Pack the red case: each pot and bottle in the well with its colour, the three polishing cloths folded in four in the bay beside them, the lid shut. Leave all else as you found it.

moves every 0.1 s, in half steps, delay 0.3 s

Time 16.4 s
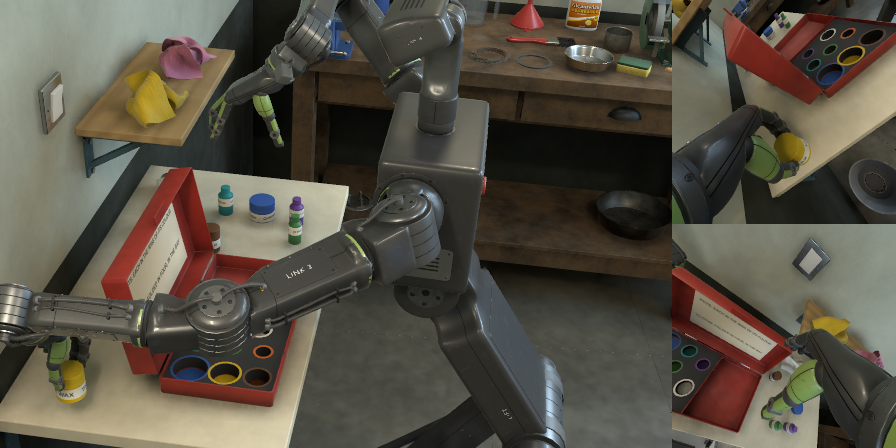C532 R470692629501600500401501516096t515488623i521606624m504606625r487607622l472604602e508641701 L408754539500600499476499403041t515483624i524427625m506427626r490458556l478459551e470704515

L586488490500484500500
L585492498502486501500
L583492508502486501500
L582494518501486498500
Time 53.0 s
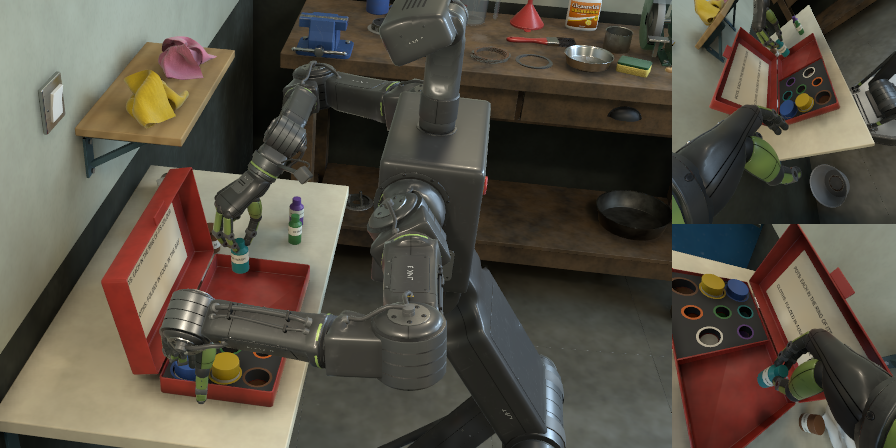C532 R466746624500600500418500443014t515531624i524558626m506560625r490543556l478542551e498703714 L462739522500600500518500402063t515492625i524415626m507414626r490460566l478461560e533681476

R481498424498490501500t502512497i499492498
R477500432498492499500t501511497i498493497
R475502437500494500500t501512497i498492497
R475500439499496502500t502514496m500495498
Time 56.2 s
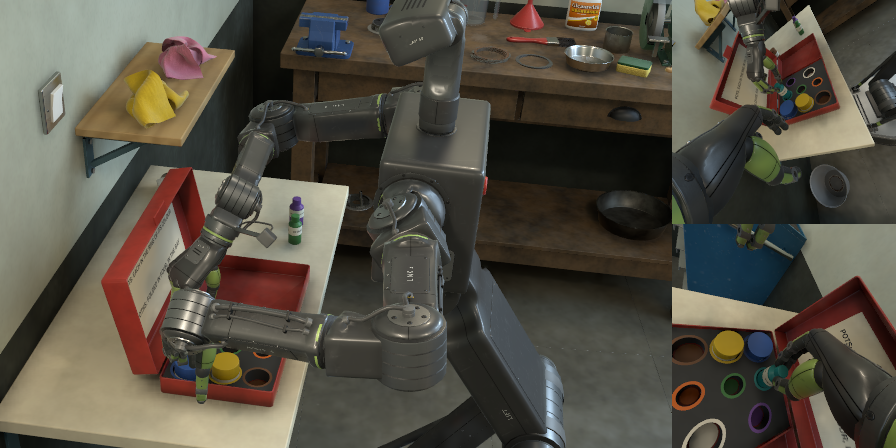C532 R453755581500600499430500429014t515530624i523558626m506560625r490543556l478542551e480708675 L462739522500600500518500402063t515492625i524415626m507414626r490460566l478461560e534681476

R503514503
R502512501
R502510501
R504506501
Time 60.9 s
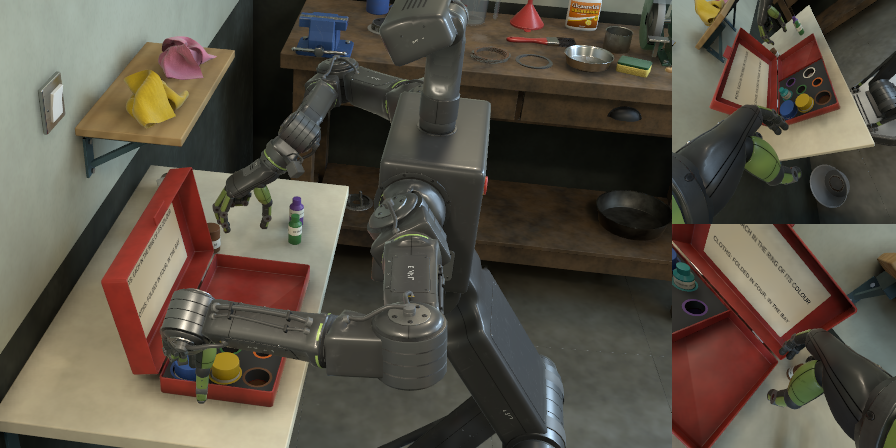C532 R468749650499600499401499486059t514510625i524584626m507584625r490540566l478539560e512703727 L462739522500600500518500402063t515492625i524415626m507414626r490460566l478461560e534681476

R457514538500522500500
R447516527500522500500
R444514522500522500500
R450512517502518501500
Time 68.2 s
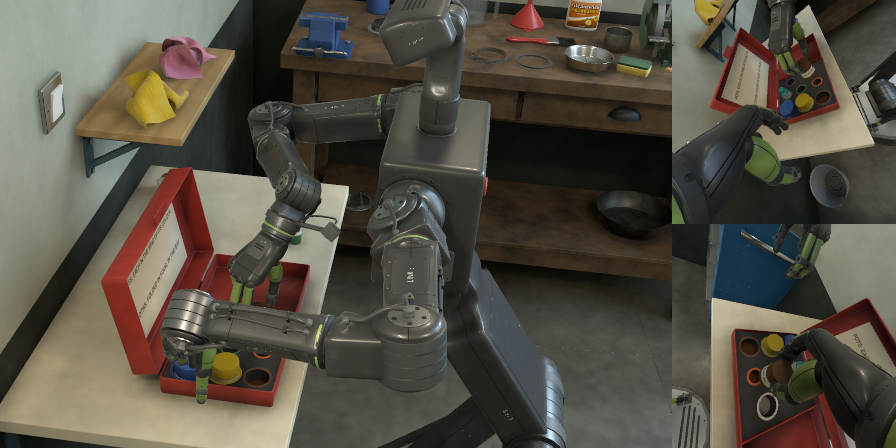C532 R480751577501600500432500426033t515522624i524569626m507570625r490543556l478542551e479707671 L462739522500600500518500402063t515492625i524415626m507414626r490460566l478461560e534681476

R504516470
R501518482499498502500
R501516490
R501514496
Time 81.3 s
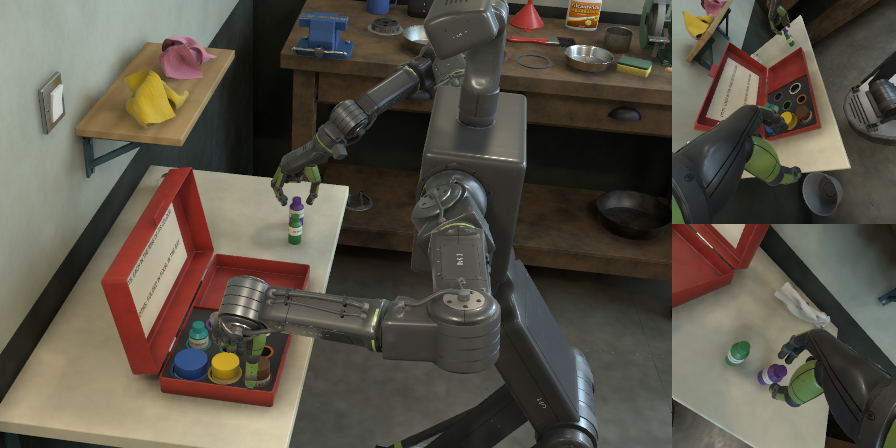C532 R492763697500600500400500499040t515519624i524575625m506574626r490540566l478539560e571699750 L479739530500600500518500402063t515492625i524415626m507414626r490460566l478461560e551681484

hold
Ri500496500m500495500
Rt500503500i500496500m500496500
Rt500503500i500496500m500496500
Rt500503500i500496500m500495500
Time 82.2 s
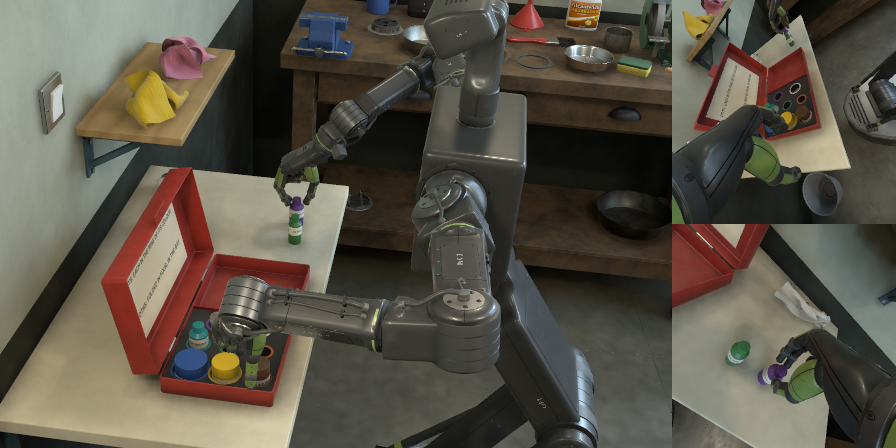C532 R492763697500600500400500499025t515526624i524567625m506565625r490540566l478539560e571699750 L479739530500600500518500402063t515492625i524415626m507414626r490460566l478461560e551681484

Rt500504500i500496500m500495500
Rt500499500i500496500m501500500
Ri500495500
Rt500505499i500499500m500498499l501500499
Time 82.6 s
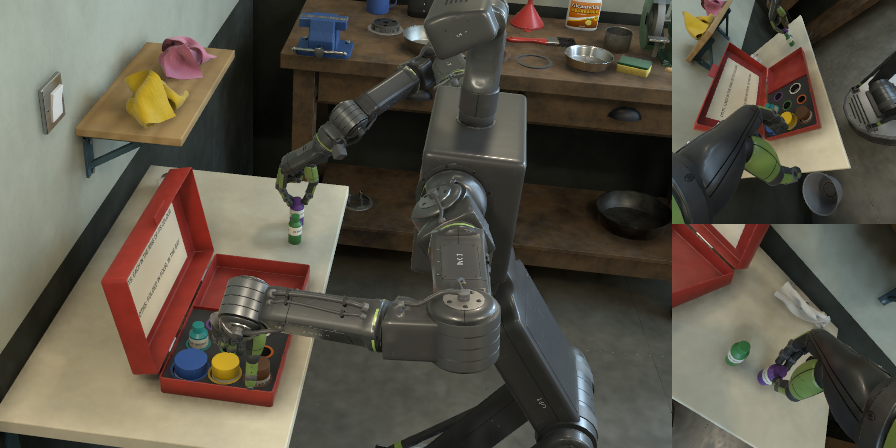C532 R492763697500600500400500499016t515529624i524562625m506559625r490540566l478539560e571699750 L479739530500600500518500402063t515492625i524415626m507414626r490460566l478461560e551681484

Rt501512497i499498499m499495498r500500498l501500498
Rt501511498i499499499r500500497l501500497
Ri499497498m500495498r500500497
Rt501510497i499496498r500500497l501500497
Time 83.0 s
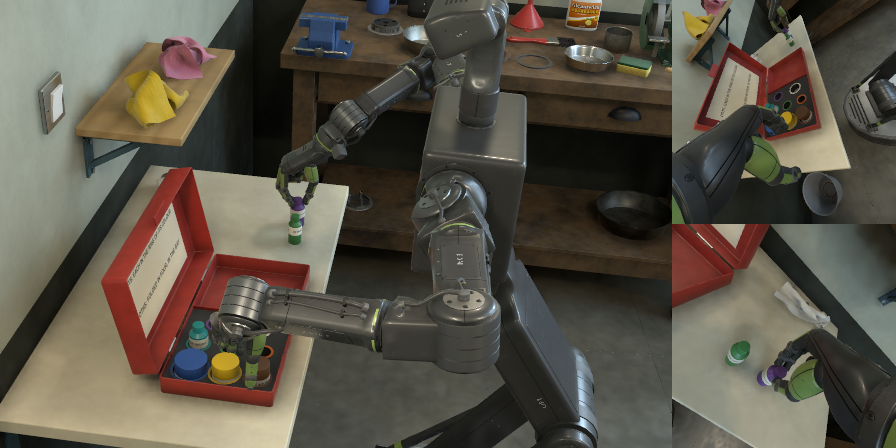C532 R492763697500600500400500499014t515529624i524559626m506559625r490540566l479539559e571699750 L479739530500600500518500402063t515492625i524415626m507414626r490460566l478461560e551681484

Rr500500497
Rr500500497l500500498
Rr500500497l500500498
R500496500
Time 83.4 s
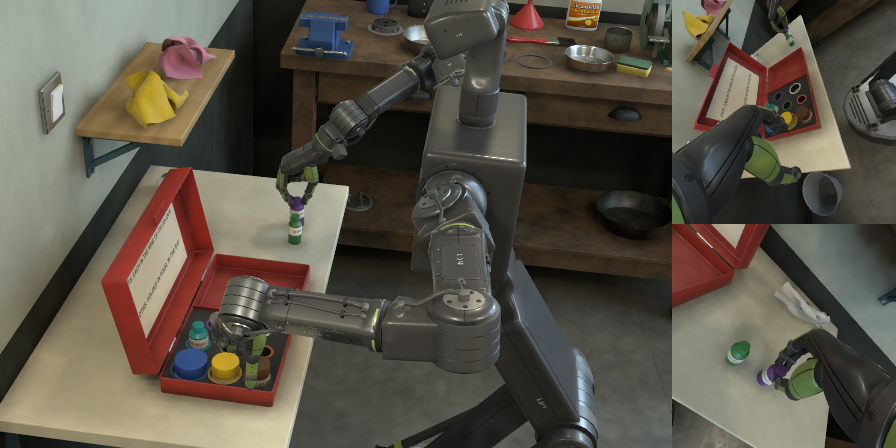C532 R492763697500600500400500499013t515531624i523560625m506558625r490540563l479539556e571699750 L479739530500600500518500402063t515492625i524415626m507414626r490460566l478461560e551681484

R500492500t500509498r500501497l500501498
R496482499
R494474500
R486466496500498500500r499501499l500501499
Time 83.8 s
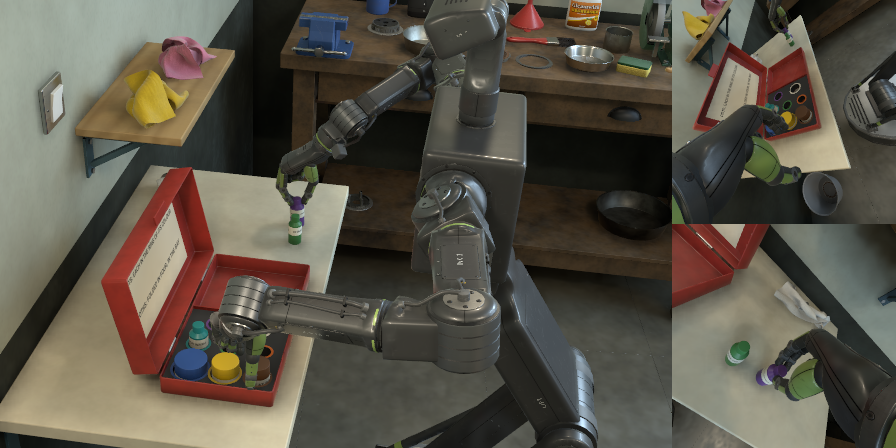C532 R492763697500600500400500499013t515531624i523560625m506559625r491540559l479539554e571699750 L479739530500600500518500402063t515492625i524415626m507414626r490460566l478461560e551681484

R473462493500496500500
R458460487500492500500
R446464479500490500500r500502499l500501499
R442468470499488502500
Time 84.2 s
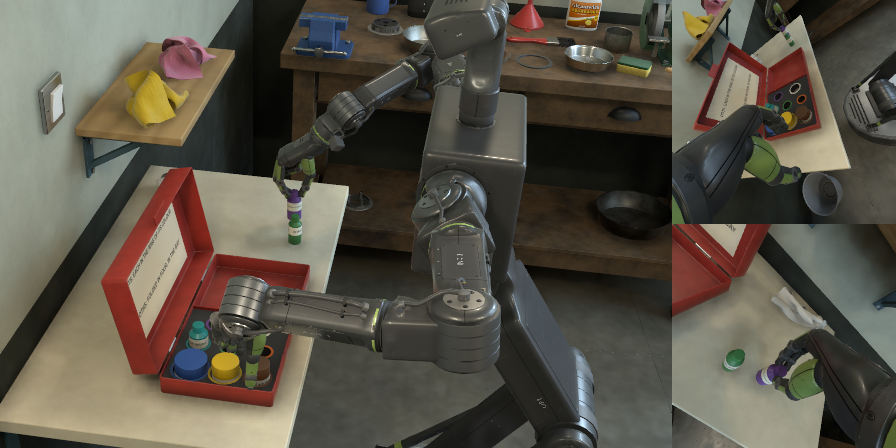C532 R489757696500600500400500498013t515531624i523560625m506559625r490541557l479541552e570698750 L479739530499600500518500402063t515492625i524415626m507414626r490460566l478461560e551681484

R447472459499488502500e433506486
R459478443500486500500e427502480
R472484426500484500500e426506476
R484488413499482502500e431516473
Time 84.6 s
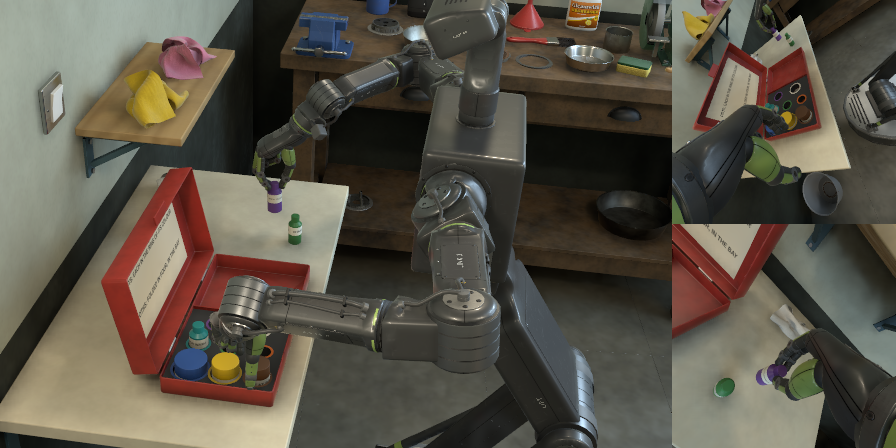C532 R478750691500600500400500491013t515531624i523560625m506559625r490543556l478542551e559700748 L479739530500600500518500402063t515492625i524415626m507414626r490460566l478461560e551681484

R495492405499480502500e430518467
R500494401500480500500e427516462
R500494401500480500500e425512455
R496494401500480500500
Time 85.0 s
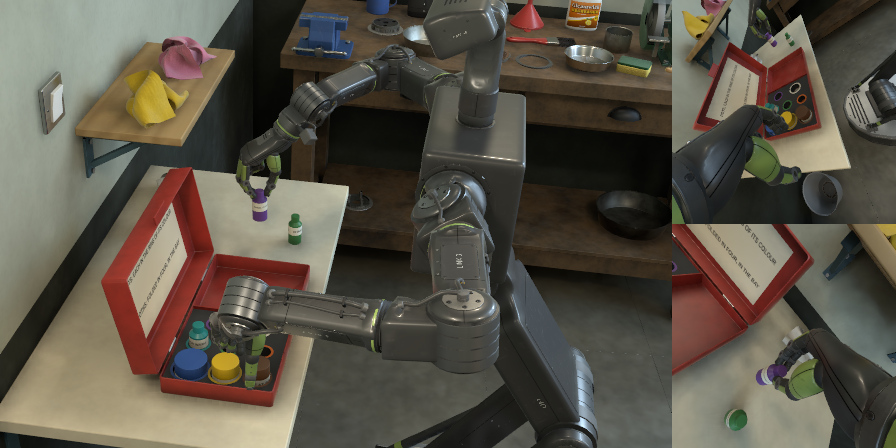C532 R472747675500600500402500478013t515531624i523560625m506559625r490543556l478542551e543702743 L479739530500600500518500402063t515492625i524415626m507414626r490460566l478461560e551681484

R493496403500482500500
R490496406499482502500
R487498410498482501500
R485500411498482499500
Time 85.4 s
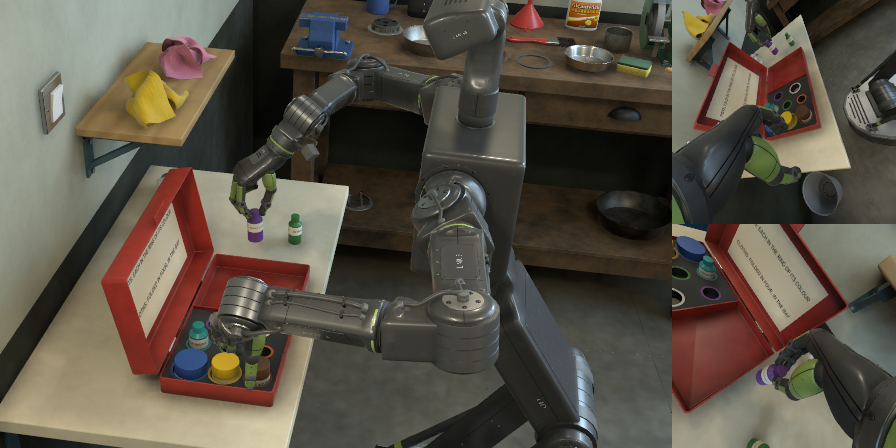C532 R471747653500600500407500464013t515531624i523560625m506559625r490543556l478542551e527705734 L479739530500600500518500402063t515492625i524415626m507414626r490460566l478461560e551681484

R482502412500484500500
R482500412499484502500
R482500412499484502500t500510497m499494497
R482502412500484500500
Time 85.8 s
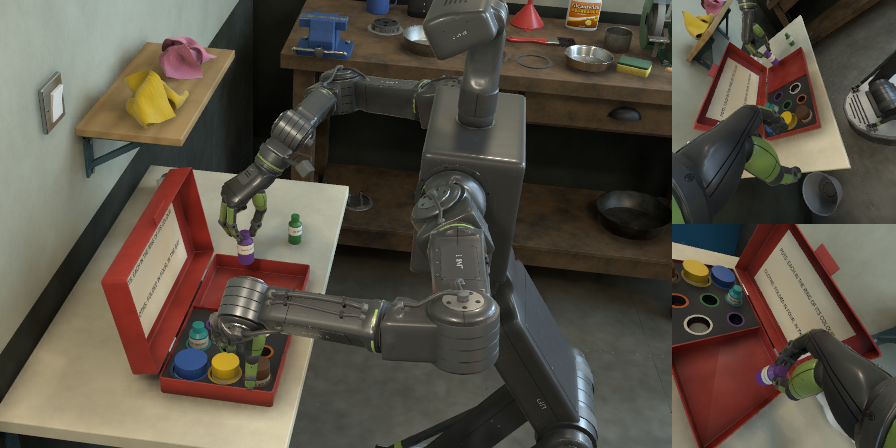C532 R468747633501600500412501452013t515531624i523560625m506559625r490543556l478542551e514706720 L479739530500600500518500402063t515492625i524415626m507414626r490460566l478461560e551681484

R482502414500484500500t500512497i499495499m500493497
R484502423498486501500t500513496i499494498m500492497
R486506436498488501500
R489512449499492502500
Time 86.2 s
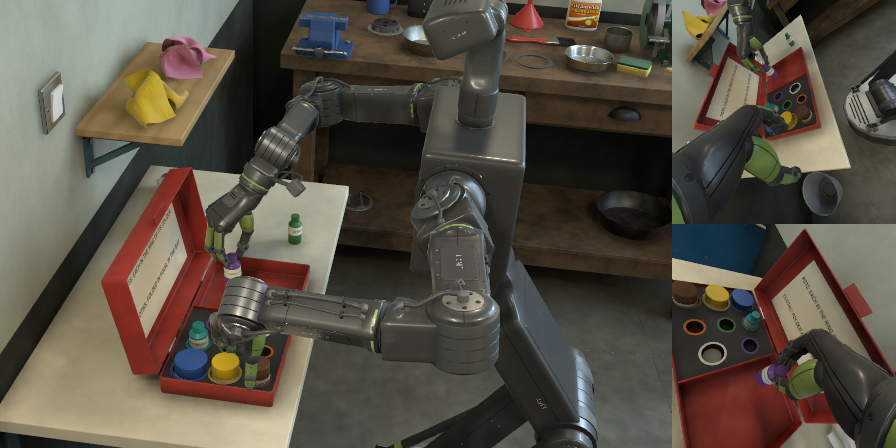C532 R463748614501600501419501442013t515532624i523560625m506558625r490543556l478542551e504707704 L479739530500600500518500402063t515492625i524415626m507414626r490460566l478461560e551681484

R491516464499496502500
R494518476
R496516484
R497512489
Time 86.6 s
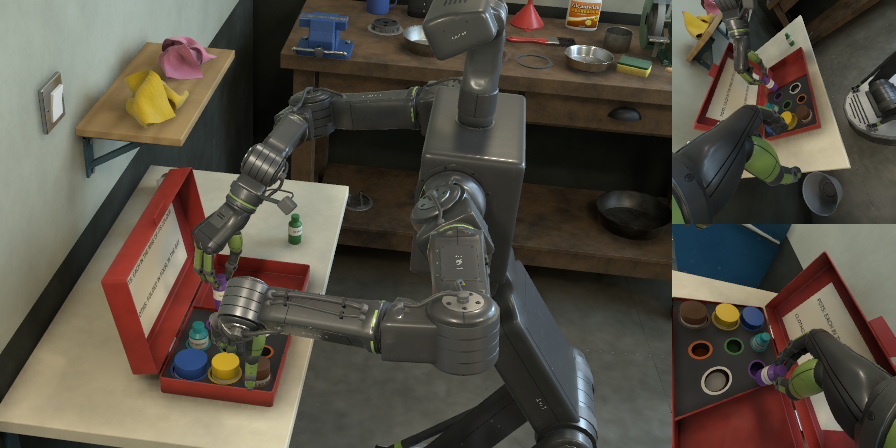C532 R460750600500600501423500436012t515532624i523560625m506558625r490543556l478542551e499707691 L479739530500600500518500402063t515492625i524415626m507414626r490460566l478461560e551681484

R500508494
R501504496
hold
R501498502500498500500
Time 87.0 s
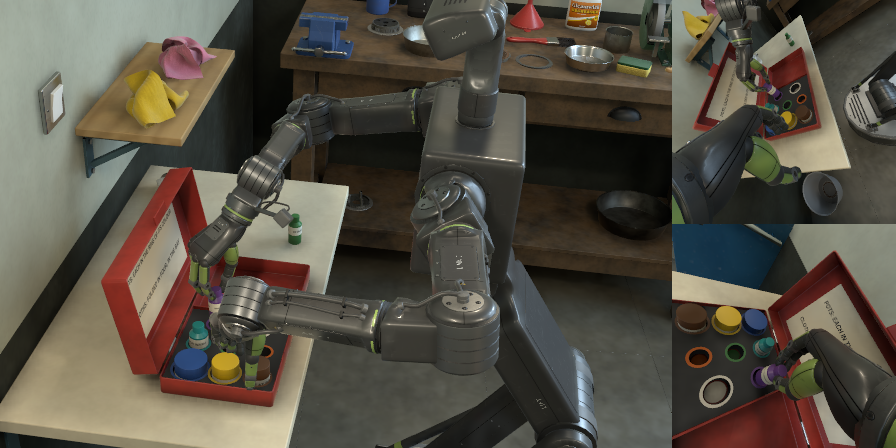C532 R459753597500600500424500436012t515532624i523560625m506558625r490543556l478542551e498709687 L479739530500600500518500402063t515492625i524415626m507414626r490460566l478461560e551681484

R503498503
hold
hold
hold
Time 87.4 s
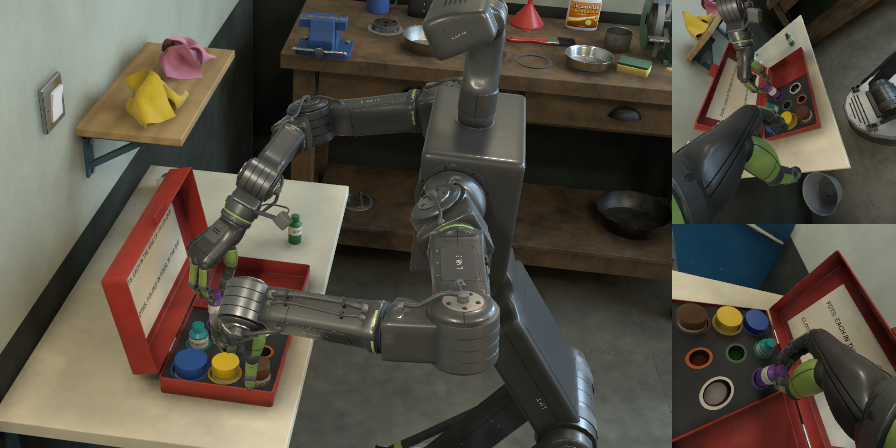C532 R459754596500600500424500435012t515532624i523560625m506558625r490543556l478542551e498709686 L479739530500600500518500402063t515492625i524415626m507414626r490460566l478461560e551681484

R503496503
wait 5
R501500502
R501502502
R501504502
R502506501
R502508501
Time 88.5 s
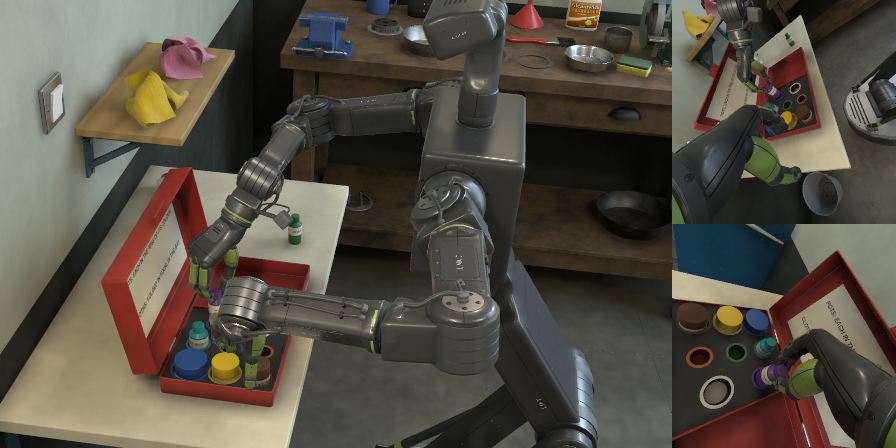C532 R459754596500600500424500435012t515532624i523560625m506558625r490543556l478542551e498709687 L479739530500600500518500402063t515492625i524415626m507414626r490460566l478461560e551681484

R502510501
R501512502
R501514502
R503514503
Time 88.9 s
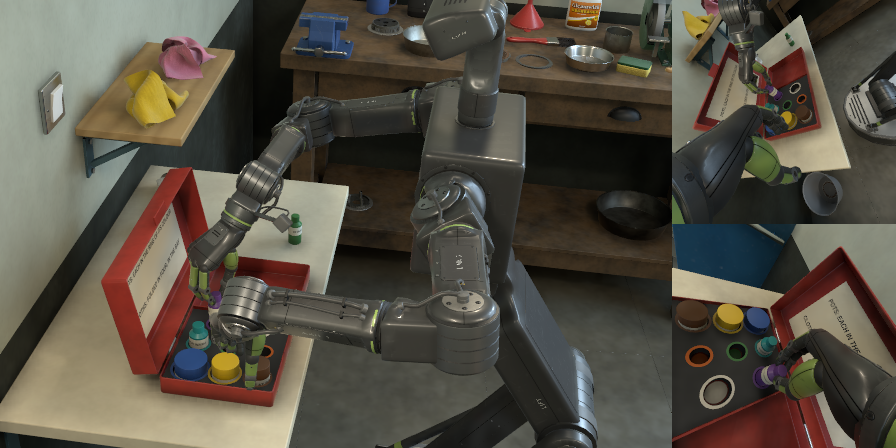C532 R459756596500600500424500435012t515532624i523560625m506558625r490543556l478542551e499710687 L479739530500600500518500402063t515492625i524415626m507414626r490460566l478461560e551681484

R504512501
R504510501
R502510501
R501506502
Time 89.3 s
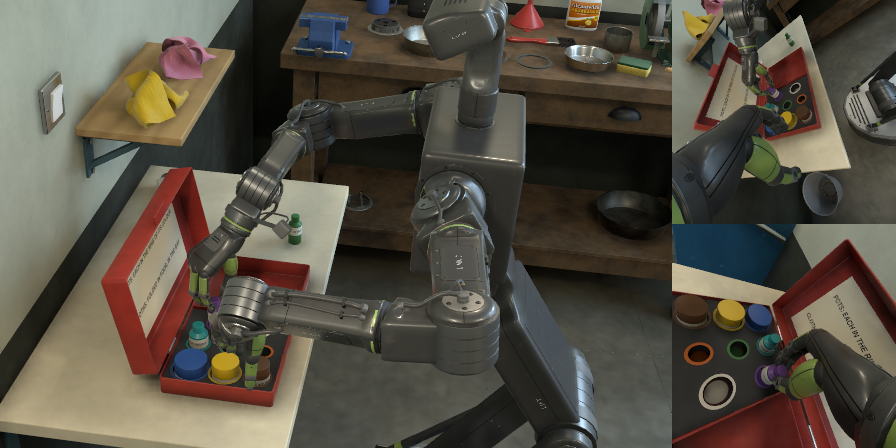C532 R458759596500600500424500435012t515532624i523560625m506558625r490543556l478542551e499712687 L479739530500600500518500402063t515492625i524415626m507414626r490460566l478461560e551681484

R501502502
hold
hold
R502500501t500506498i500497499m500496498
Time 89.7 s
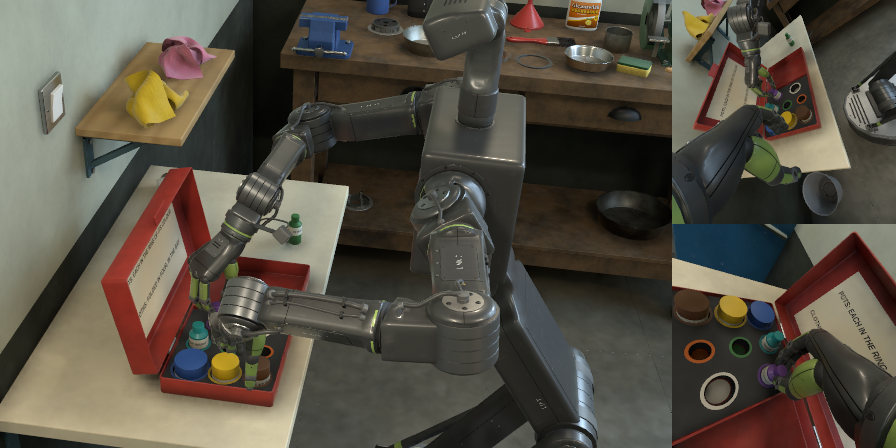C532 R459762596500600500424500435012t515532624i523560625m506558625r490543556l478542551e499713686 L479739530500600500518500402063t515492625i524415626m507414626r490460566l478461560e551681484

Rt500501500i500500501m500499500
Rt500498500i500502500m500502500
Rt500496500i500504500m500505500
Rt500491500i500511500m500514500r500499502l500499501
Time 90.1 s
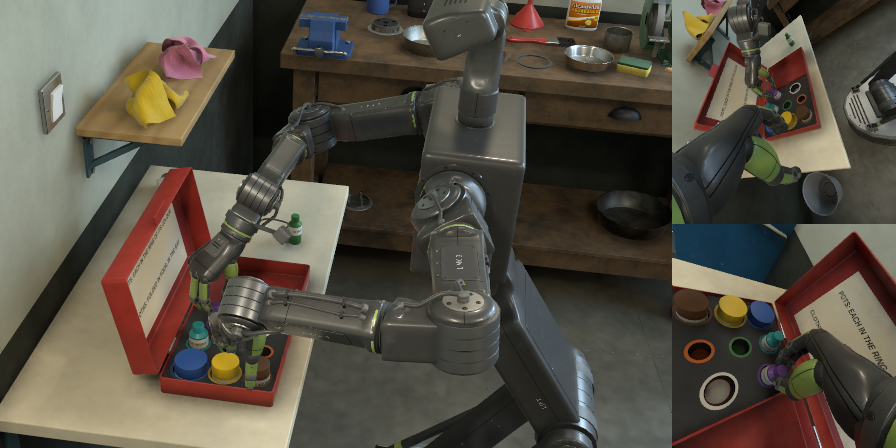C532 R459762596500600500424500435013t514531624i524560625m506558625r490543556l478542551e499713686 L479739530500600500518500402063t515492625i524415626m507414626r490460566l478461560e551681484

Ri500510500m500512500r500497503l501497503
Rt500496500i500506500m500507500r500498506l500499504
Rr500499504l500499503
Rl501499505
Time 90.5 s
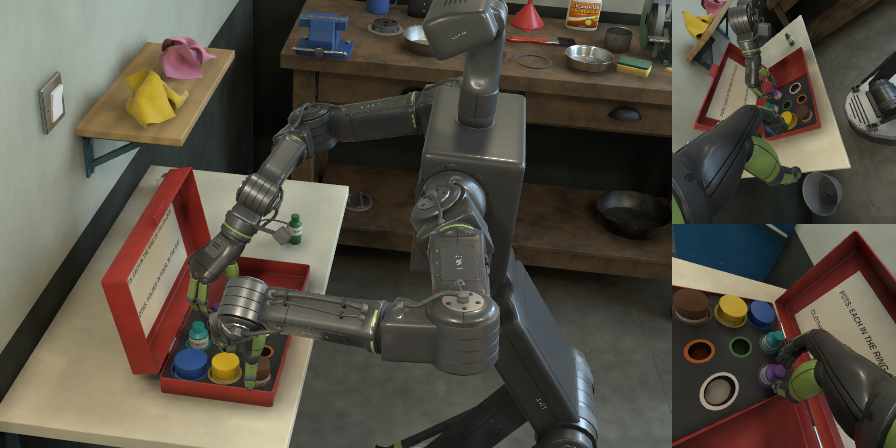C532 R458762596500600500424500435024t514526624i524565625m506564625r490543556l478542551e499713686 L479739530500600500518500402063t515492625i524415626m507414626r490460566l478461560e551681484

Rr500500502l501499504
Rt501500500r500500502l501500504
Rr500500502l500500502
Rr500500502
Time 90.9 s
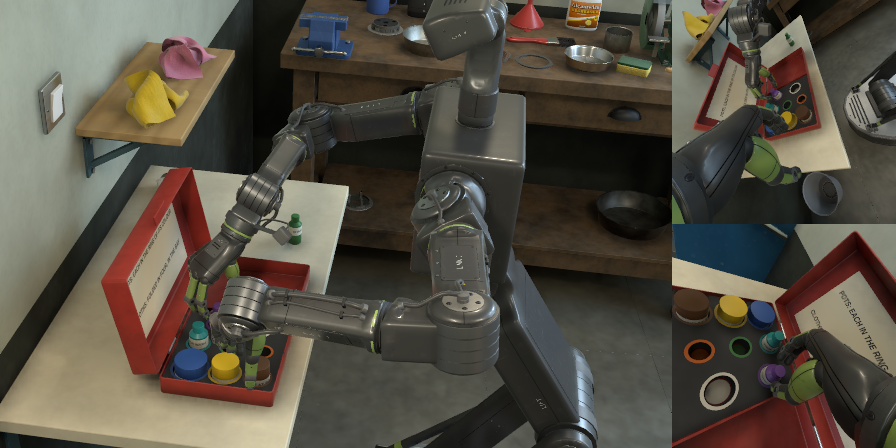C532 R459762596500600500424500435034t514522624i524571625m506571625r490540562l478539556e499713686 L479739530500600500518500402063t515492625i524415626m507414626r490460566l478461560e551681484

Rr500500502
Rr500500502
R503494503
R503490503
R503482505i500501500
R504474507500502500500
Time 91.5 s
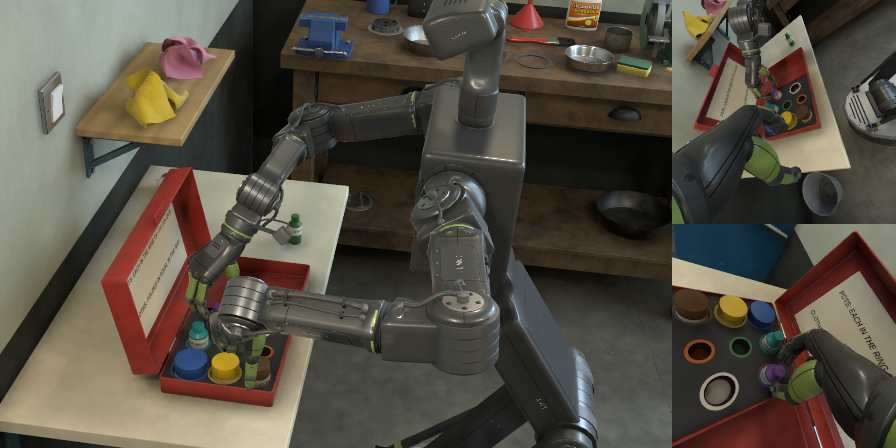C532 R459762596500600500424500435034t515522624i524571625m506571625r490540566l479539560e499713686 L479739530500600500518500402063t515492625i524415626m507414626r490460566l478461560e551681484

R510470517500504500500t500499500i500501500m500501500e501494511
R518468532500506500500i500501500
R524470548500510500500t500498500i500502500m500502500
R532474567500516500500
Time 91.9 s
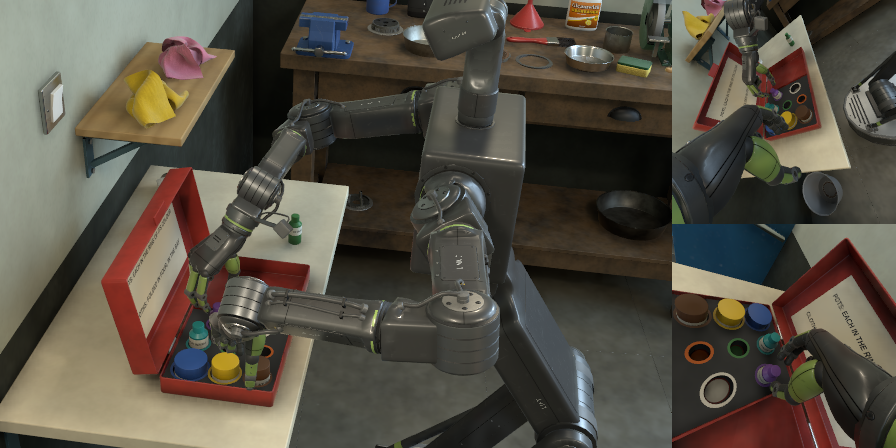C532 R459758597500600500423500436035t515522624i524572625m506571625r490540566l479539560e499712687 L479739530500600500518500402063t515492625i524415626m507414626r490460566l478461560e551681484

R536478580500518500500t500498500m500502500
R541480588500520500500i500501500
R540484590501520498500
R539488591501520498500
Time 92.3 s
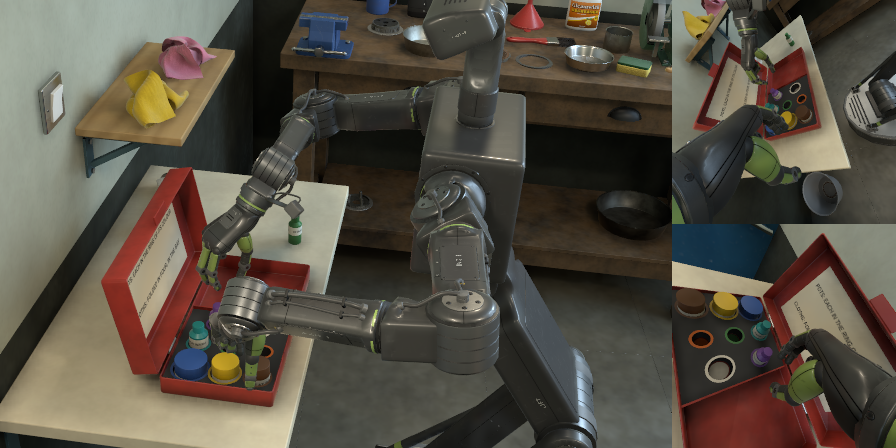C532 R464753609500600500418500443038t515520624i524574625m506574625r490540566l479539560e501710696 L479739530500600500518500402063t515492625i524415626m507414626r490460566l478461560e551681484

R539492591500522500500
R539496593500522500500
R537502593501522498500
R535504594501520498500
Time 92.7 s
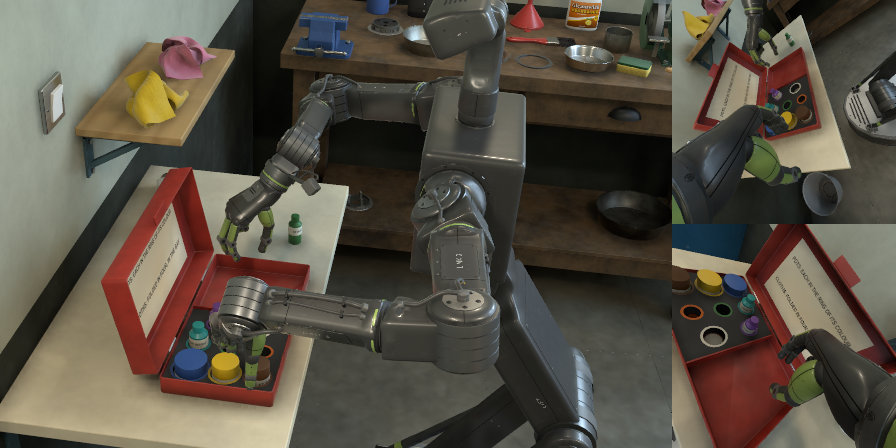C532 R472750628500600500410500456040t515519624i524574625m506575625r490540566l479539560e509709713 L479739530500600500518500402063t515492625i524415626m507414626r490460566l478461560e551681484

R535506594500520500500
R535506594500522500500
R535508592501522498500
R534508590501520498500
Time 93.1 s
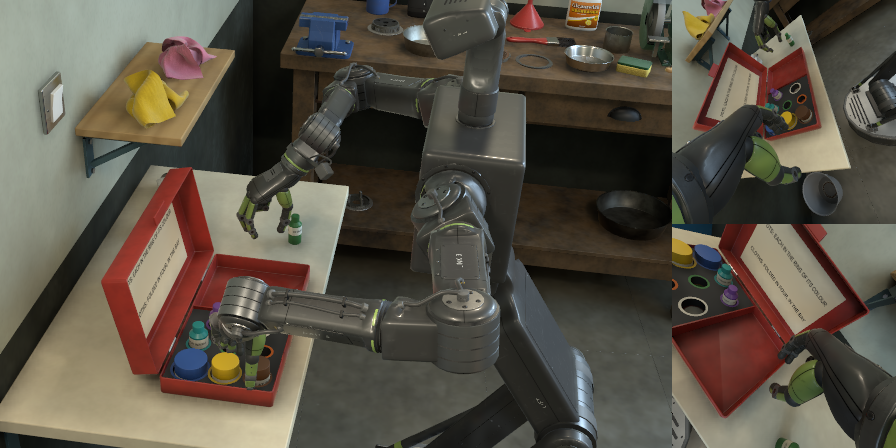C532 R480750648500600500404500471040t515519624i524574625m506575625r490540566l479539560e522708728 L479739530500600500518500402063t515492625i524415626m507414626r490460566l478461560e551681484

R531510583502518501500
R528514572502516501500
R524518556500512500500
R518522540500510500500
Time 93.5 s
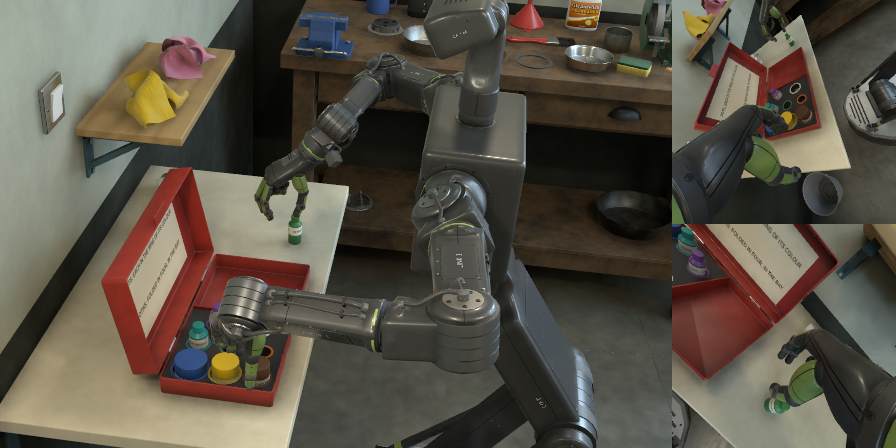C532 R487752667500600500401500486040t515519624i524574625m506575625r490540566l479539560e540706741 L479739530500600500518500402063t515492625i524415626m507414626r490460566l478461560e551681484

R512526526
R507528514500502500500
R504524507
R503520503
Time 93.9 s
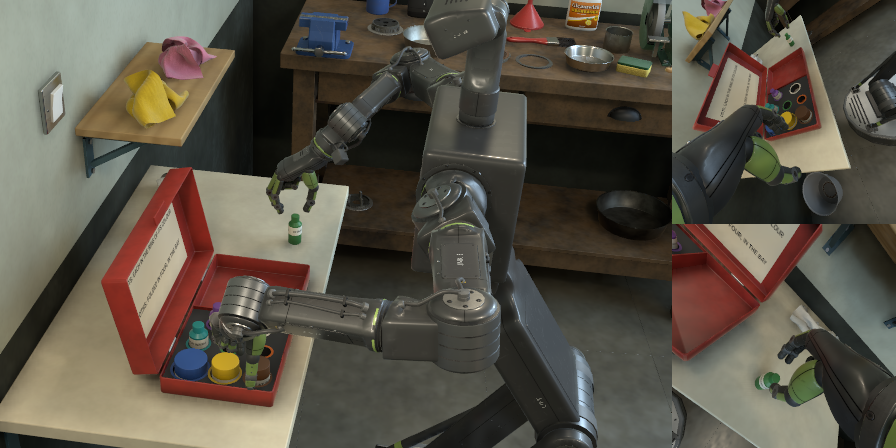C532 R491757678500600500400500495040t515519624i524574625m506575625r490540566l479539560e553704746 L479739530500600500518500402063t515492625i524415626m507414626r490460566l478461560e551681484

R502516501
R500510500
R499506502
hold
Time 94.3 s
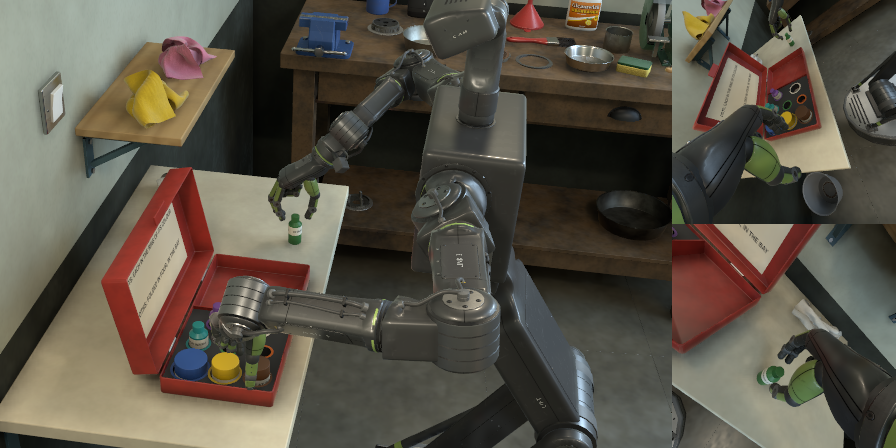C532 R492762679500600500400500495040t515519624i524574625m506575625r490540566l479539560e556705747 L479739530500600500518500402063t515492625i524415626m507414626r490460566l478461560e551681484

hold
R502498501
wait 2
R502498501
hold
R500498500
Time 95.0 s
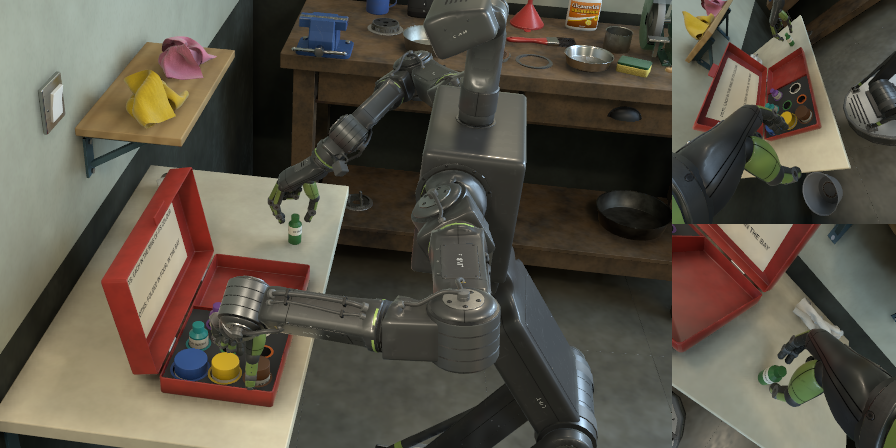C532 R491763679500600500400500495040t515519624i524574625m506575625r490540566l479539560e556706746 L479739530500600500518500402063t515492625i524415626m507414626r490460566l478461560e551681484

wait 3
Rt500505500i500495500m500495500
hold
Rt500505500i500495500m500495500
Rt500504500i500495500m500495500
Rt500503500i500495500m500495500
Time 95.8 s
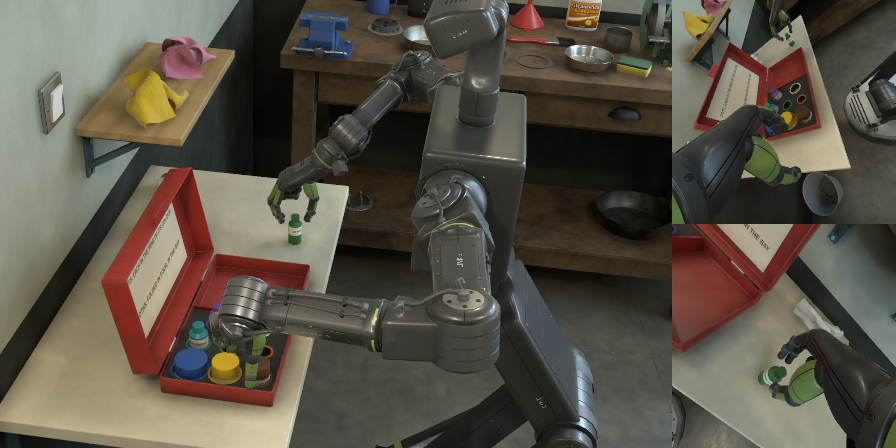C532 R491763679500600500400500495038t515520624i524573625m506573625r490540566l479539560e556706746 L479739530500600500518500402063t515492625i524415626m507414626r490460566l478461560e551681484

Rt500504500i500495500m500495500
Rt500504500i500495500m500495500
Rt500504500i500495500m500495500
Rt500504500i500495500m500495500
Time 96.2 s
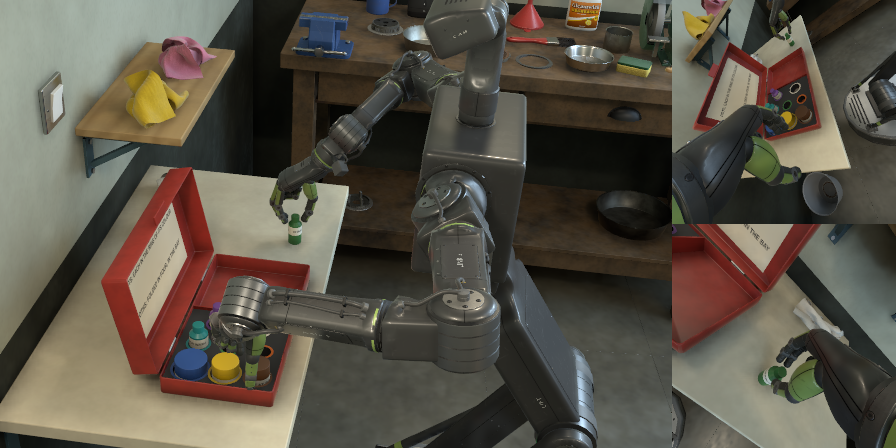C532 R491763679500600500400500495025t515526624i524566625m506566625r490540566l479539560e556706746 L479739530500600500518500402063t515492625i524415626m507414626r490460566l478461560e551681484

Rt500504500i500495500m500495500
Rt500504500i500494500m500495500
Rt500501499i500499499m500499499
Rt500508498i499498499m500497498r500500499l500500499
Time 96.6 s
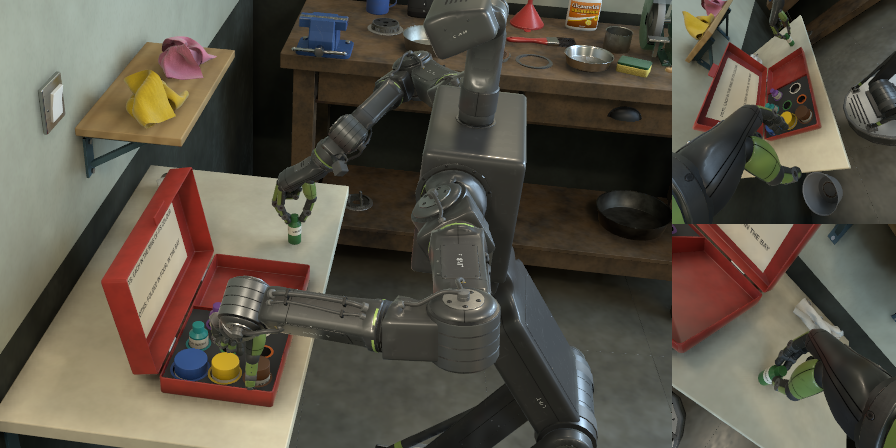C532 R491763679500600500400500495016t515530624i524561626m506561626r490540566l479539560e556706746 L479739530500600500518500402063t515492625i524415626m507414626r490460566l478461560e551681484

R502500501t501514496i499496498m500495497r500500497l501500497
Rt501515495i498493497m500494497
Rm499493497r500500497l501501497
Rt501514496i499492498m499492497r500500497l501500497
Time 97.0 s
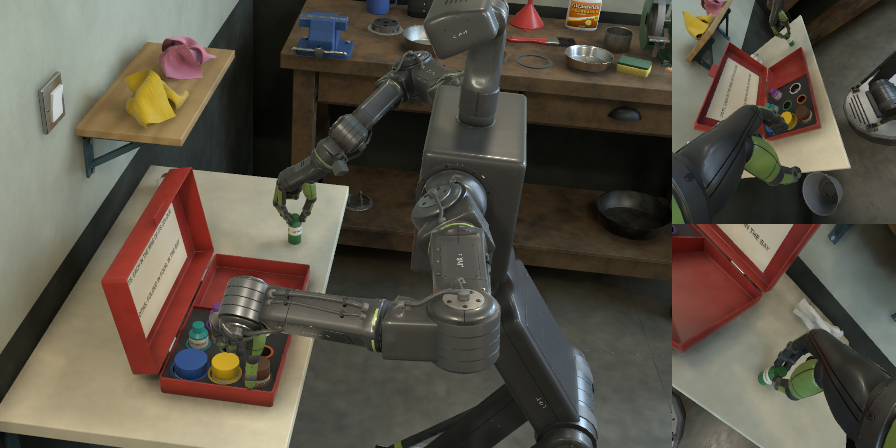C532 R491763679500600500400500495013t515530625i524558626m506558626r490540566l479539560e556706746 L479739530500600500518500402063t515492625i524415626m507414626r490460566l478461560e551681484

Rr500500497l500500498
Rr500500497l500500498
hold
Rr500501497l500501498
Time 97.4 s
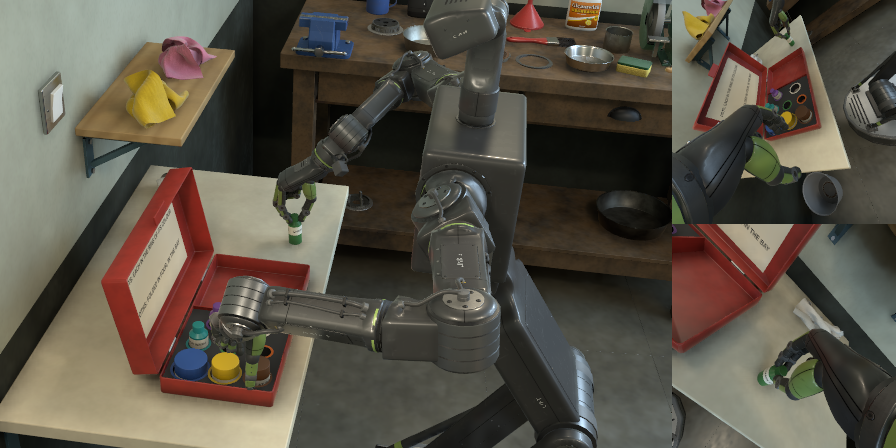C532 R491763679500600500400500495010t515533624i524558625m506558625r490540562l479539556e556706746 L479739530500600500518500402063t515492625i524415626m507414626r490460566l478461560e551681484

R501498502
R499492502
R499484502r499501499l500501499
R498474499
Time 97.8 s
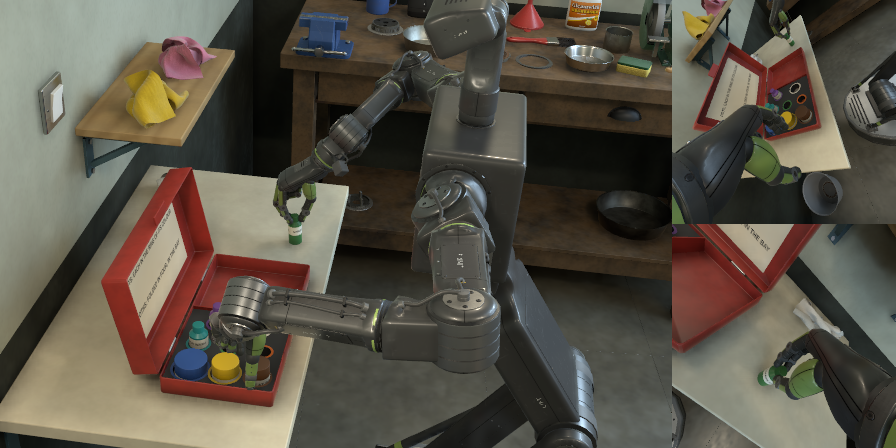C532 R491763679500600500400500495010t515533624i525557626m506558625r490540559l479540553e556706746 L479739530500600500518500402063t515492625i524415626m507414626r490460566l478461560e551681484

R495468495
R490464483500496500500t502514495r500501499l500501499
R484464469500490500500
R477466454500486500500
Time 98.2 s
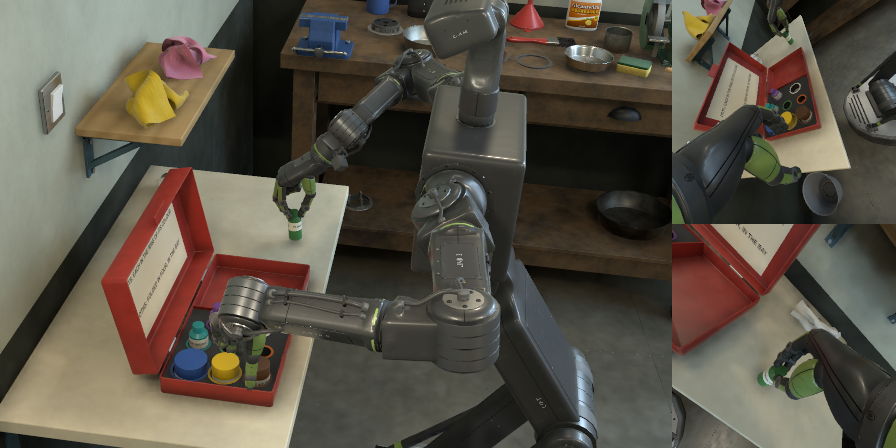C532 R491760679500600500400500495010t515533624i525557626m506558626r490542557l478541552e555705747 L479739530500600500518500402063t515492625i524415626m507414626r490460566l478461560e551681484

R473470441500484500500
R471474430500480500500
R471478422500478500500
R475480417500478500500
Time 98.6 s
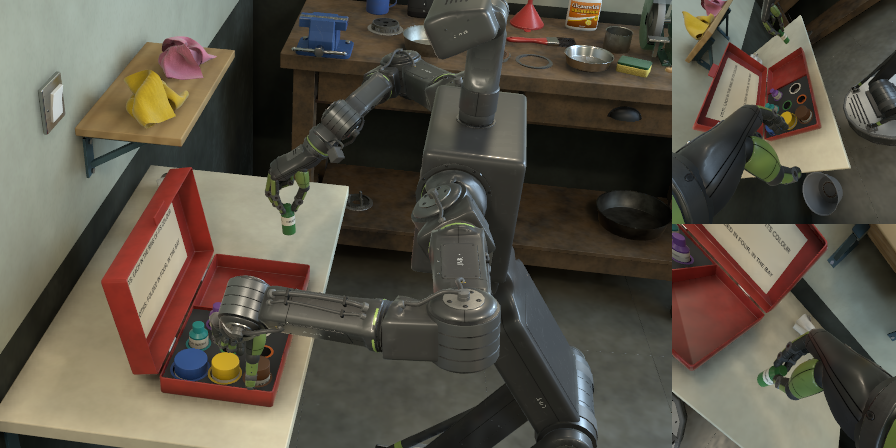C532 R487752671500600500401500488009t515533624i525557626m506558626r490542556l478542551e548705744 L479739530500600500518500402063t515492625i524415626m507414626r490460566l478461560e551681484

R482484412500478500500
R487490410500478500500
R492494407499478502500
R494494407498478501500
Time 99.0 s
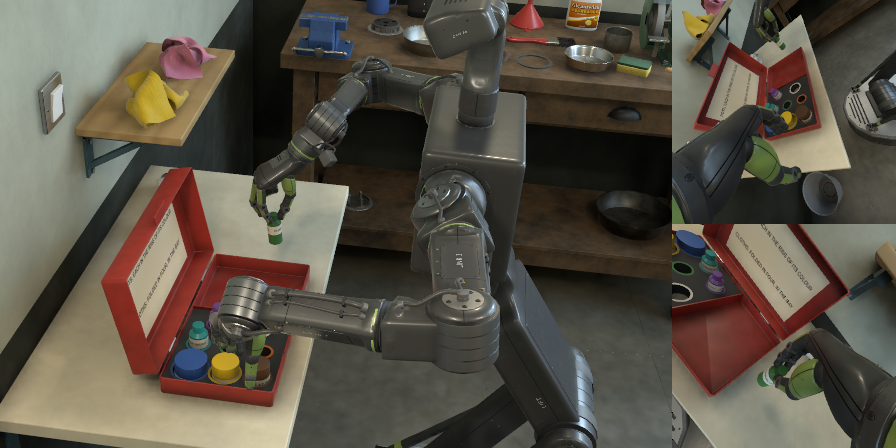C532 R481748654500600500404500472009t515533624i525557626m506558626r490542556l478542551e531706735 L479739530500600500518500402063t515492625i524415626m507414626r490460566l478461560e551681484

R495494405498480501500
R495494405500480500500
R495494405500478500500t503513496i497492497r500501500
R495494405499478502500
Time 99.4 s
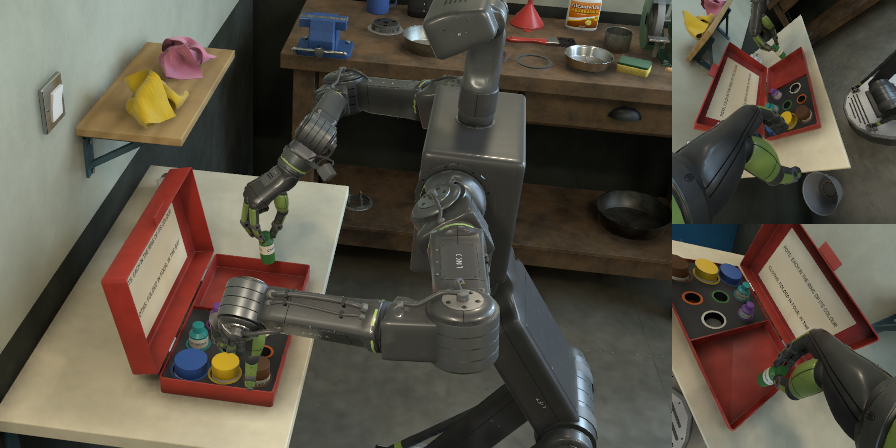C532 R479747636500600500409500458009t515533624i525557626m506558626r490542556l478542551e516708722 L479739530500600500518500402063t515492625i524415626m507414626r490460566l478461560e551681484

R494496407498480501500
R491496411498482499500t502512497i499493497m500494497
R489498418500484500500t502514496i499492497m500493497
R485500425499486502500t501514496
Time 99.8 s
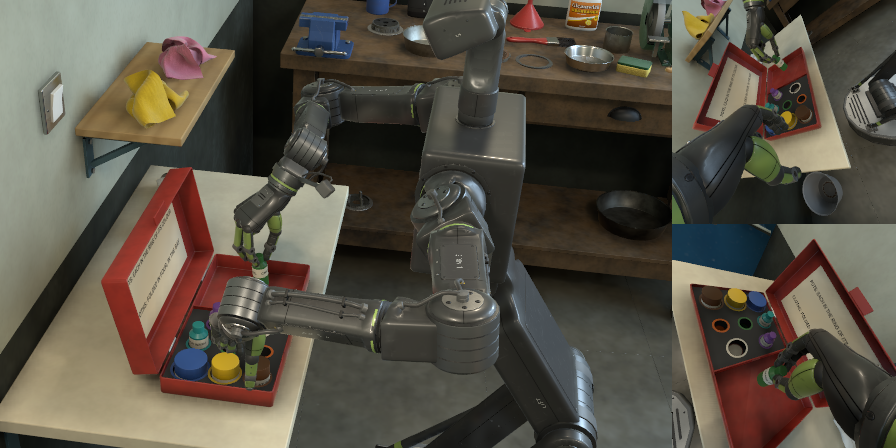C532 R477746615500600501417500445010t516533624i524557626m506557625r490543556l478542551e505708705 L479739530500600500518500402063t515492625i524415626m507414626r490460566l478461560e551681484

R481500433499488502500
R477502438498490501500
R478504444498492501500
R480508453500494500500
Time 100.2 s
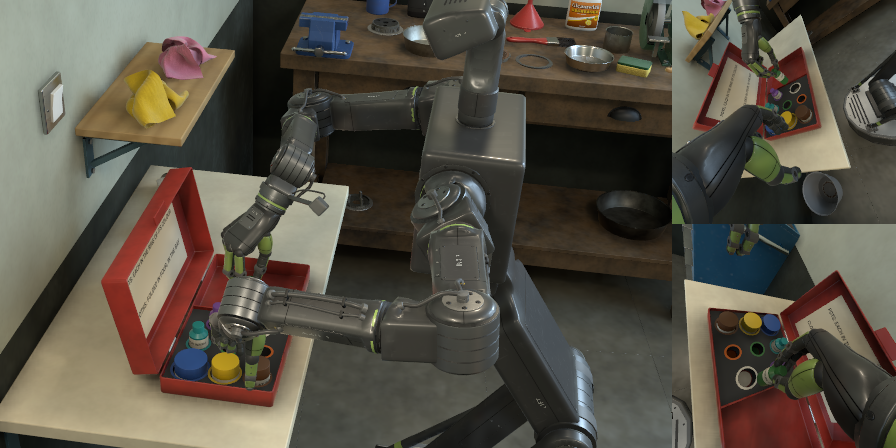C532 R474747595500600501425501434010t516533624i524557626m506557625r490543556l478542551e498707689 L479739530500600500518500402063t515492625i524415626m507414626r490460566l478461560e551681484

R483512462500494500500e493486459
R489516472e495486472
R492518483e499498481
R496518491
